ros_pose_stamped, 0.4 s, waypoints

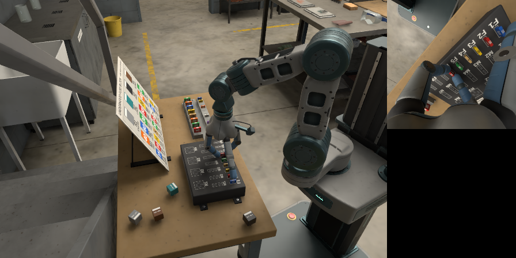R 368 -178 65, 0 0 -100, 96 -28 0, 12, tips 0 -16 156, 129 0 133, 0 15 156, -124 0 138. Base. Camera 760 437 745, -33 -71 -62, -89 46 -5
pose: {position: {x: 0.3677, y: -0.1778, z: 0.0646}, orientation: {x: 0.799, y: 0.602, z: -0.001, w: 0.000}}
gripper: {position: 0.0123}
thumb: {thumb_x: 0.0000, thumb_y: -0.0159, thumb_z: 0.1564}
index: {index_x: 0.1286, index_y: 0.0000, index_z: 0.1335}
middle: {middle_x: 0.0000, middle_y: 0.0154, middle_z: 0.1560}
ring: {ring_x: -0.1238, ring_y: 0.0000, ring_z: 0.1375}
base: {forward: 0.0000, left: 0.0000, turn_left: 0.000}

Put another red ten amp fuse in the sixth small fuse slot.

pose: {position: {x: 0.3676, y: -0.1766, z: 0.0647}, orientation: {x: 0.799, y: 0.602, z: 0.000, w: -0.001}}
gripper: {position: 0.0188}
thumb: {thumb_x: 0.0000, thumb_y: -0.0199, thumb_z: 0.1565}
index: {index_x: 0.1253, index_y: 0.0000, index_z: 0.1365}
middle: {middle_x: 0.0000, middle_y: 0.0184, middle_z: 0.1560}
ring: {ring_x: -0.1235, ring_y: 0.0000, ring_z: 0.1371}
